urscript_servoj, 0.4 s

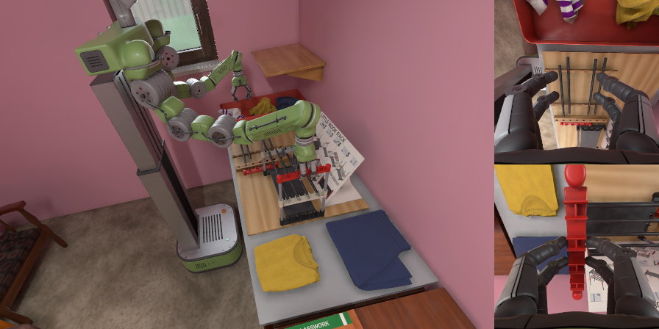R joints 29 28 45 41 120 149 -1, 563 -460 315, 2 1 -100, -2 100 1, 25, tips 19 -20 146, 18 21 146, -18 21 146, -18 -20 146. L joints 28 -18 81 49 123 148 -87, 447 374 263, 0 -5 -100, 100 0 0, 58, tips 18 38 147, 18 -36 147, -18 -37 146, -18 37 147. Torso joints 835. Base. Camera 323 -1078 952, 4 75 -66, 98 -17 -13
servoj([0.5085, 0.4931, 0.7820, 0.7099, 2.0979, 2.6019, -0.0100]) # right
rq_move(204) # right
set_thumb([0.019, -0.020, 0.146]) # right
set_index([0.018, 0.021, 0.146]) # right
set_middle([-0.018, 0.021, 0.146]) # right
set_ring([-0.018, -0.020, 0.146]) # right
servoj([0.4832, -0.3196, 1.4133, 0.8517, 2.1479, 2.5797, -1.5128]) # left
rq_move(138) # left
set_thumb([0.018, 0.038, 0.147]) # left
set_index([0.018, -0.036, 0.147]) # left
set_middle([-0.018, -0.037, 0.146]) # left
set_ring([-0.018, 0.037, 0.147]) # left
set_torso([0.835])
set_base([0.000, 0.000, 0.0000])

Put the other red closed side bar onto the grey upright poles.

servoj([0.4902, 0.4912, 0.9785, 0.5477, 2.0210, 2.6974, -0.2905]) # right
rq_move(191) # right
set_thumb([0.019, -0.023, 0.146]) # right
set_index([0.018, 0.024, 0.146]) # right
set_middle([-0.018, 0.023, 0.146]) # right
set_ring([-0.018, -0.024, 0.146]) # right
servoj([0.2940, -0.4271, 1.2879, 1.0642, 2.2496, 2.5479, -1.2651]) # left
rq_move(124) # left
set_thumb([0.018, 0.040, 0.147]) # left
set_index([0.018, -0.040, 0.146]) # left
set_middle([-0.018, -0.041, 0.146]) # left
set_ring([-0.018, 0.041, 0.147]) # left
